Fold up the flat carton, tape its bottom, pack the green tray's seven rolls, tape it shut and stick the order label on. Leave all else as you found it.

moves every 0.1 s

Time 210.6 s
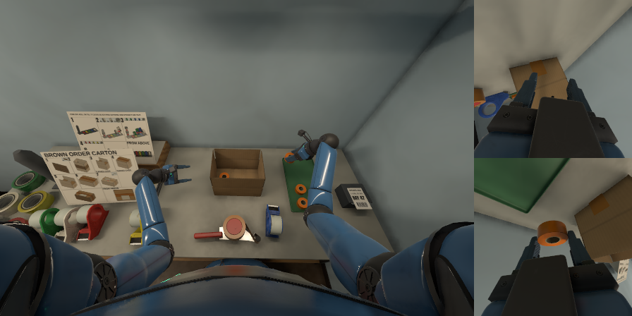C552 R573668385459585534435499424057e574637291 L439680365561562548486449585060e438650265 E500552

R452472489501489502500
R451472490502489503500
R450475490502489503500
R450477491502490503500
R449481494502491503500
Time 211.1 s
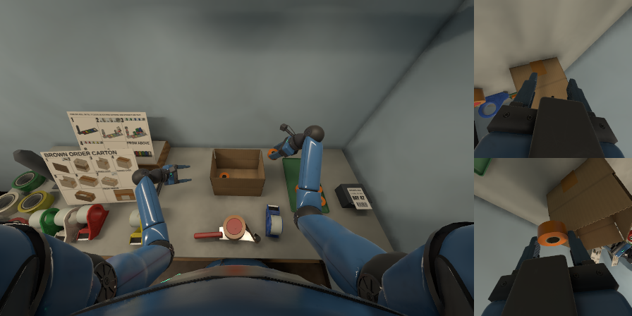C552 R546654379449582528451500413057e565639291 L439680365561562548486449585060e438650265 E500552

R451486496502491502500
R469493498501494502500
R490497499
hold
R502500500
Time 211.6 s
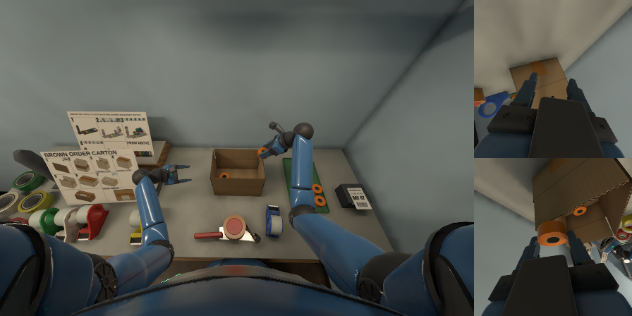C552 R536651379446580525457499410057e561639292 L439680365561562548486449585060e438650265 E500552

hold
hold
R476501499500496499500
R454503498500491499500
R446508497500489499500
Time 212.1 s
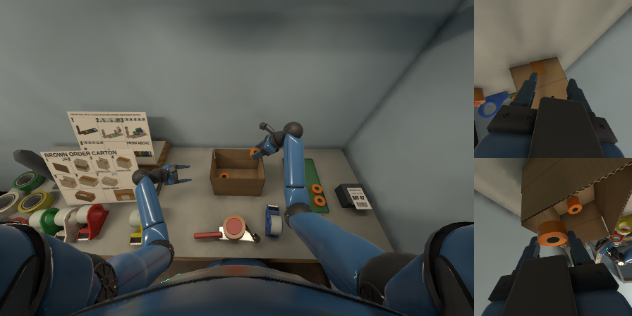C552 R523653378445581520465500406057e557638293 L439680365561563548486449585060e438650265 E500552

R448514496500489499500
R450519494500489498500
R453522492500489497500
R456527491500489497500
R459532490500490497500
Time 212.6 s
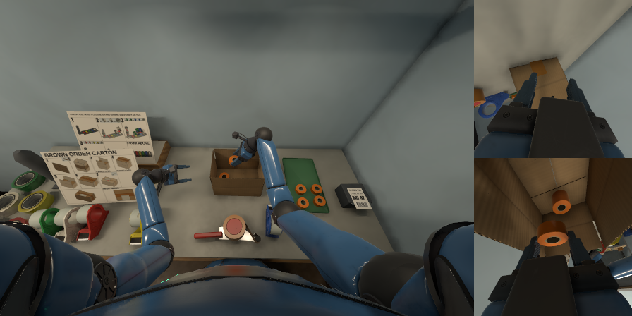C552 R496665375446584508485500401057e546637294 L439680365561563548486449585060e438650265 E500552

R465536489500491497500
R470538489500492497500
R479537491500494497500
R487534493500496498500
R493528495500498499500
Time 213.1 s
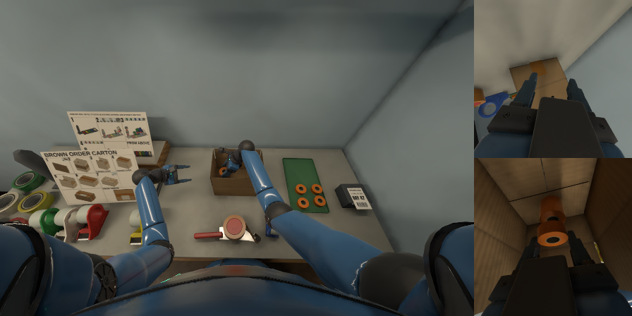C552 R484686370449586501498500400057e540636293 L439680365561562548486449585060e438650265 E500552

R498521497500499499515
R500511498500499500512
R500503499
hold
hold
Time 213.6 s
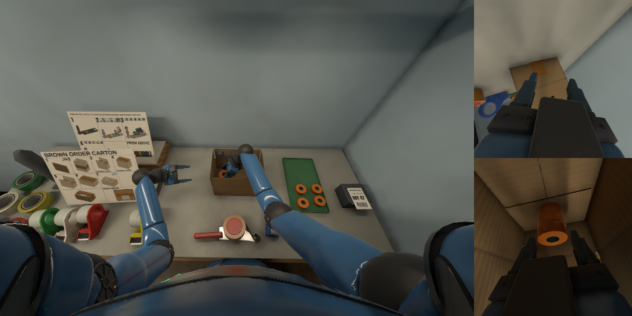C552 R483690369450586501499500400070e539636293 L439680365561562548486449585060e438650265 E500552

hold
hold
hold
R505478502500501500507
R511458503500503500500
R521454503499504501500
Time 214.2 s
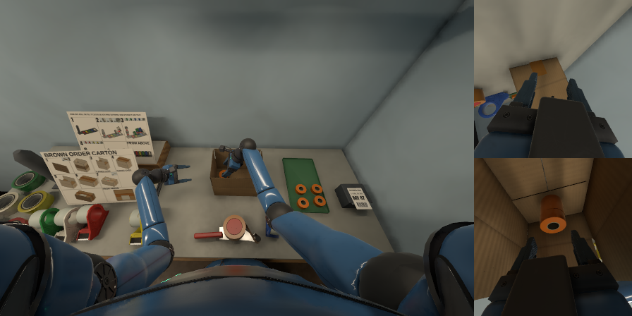C552 R487678370449586502496500400069e541636293 L439680365561562548486449585060e438650265 E500552

R530459502499505501500
R538465501499507502500
R543472500499508502500
R547477498499508501500
R549480495499508501500
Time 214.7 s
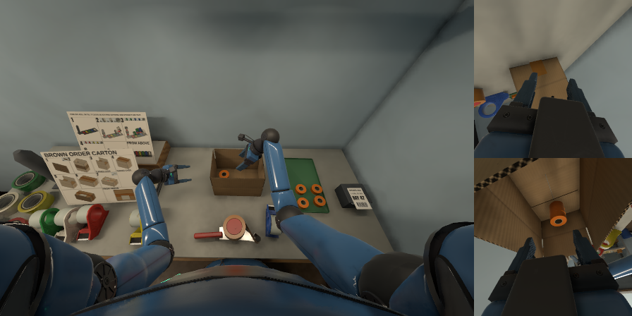C552 R509662370448585509482499402076e549639291 L439680365561562548486449585060e438650265 E500552

R549482493500509501500
R550484492501510501500
R551488490502510500500
R552493490502510499500
R553500492502510497500
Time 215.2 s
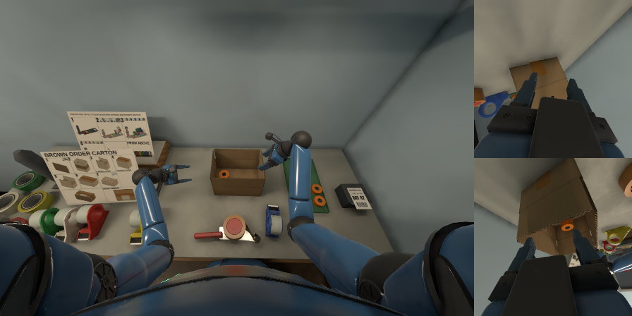C552 R534655366449584520466501406076e559643284 L439680365561562548486449585060e438650265 E500552

R553506493501510495500
R552512494499510495500
R552516495497510494500
R551520494496509494500
R550522492496508493500
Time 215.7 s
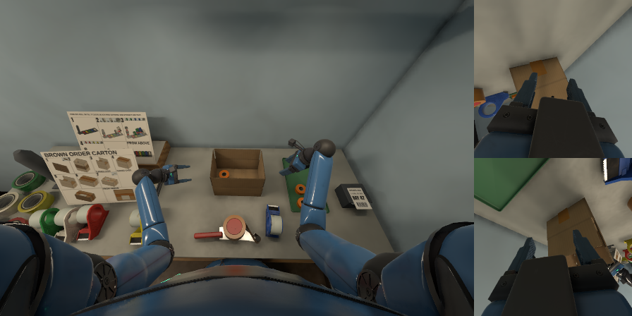C552 R565663362463589526448503414076e566645278 L439680365561562548486449585060e438650265 E500552

R549524490495508493500
R547526488495508494500
R544528487494507494500
R541531486494507494500
R535536486495506495500
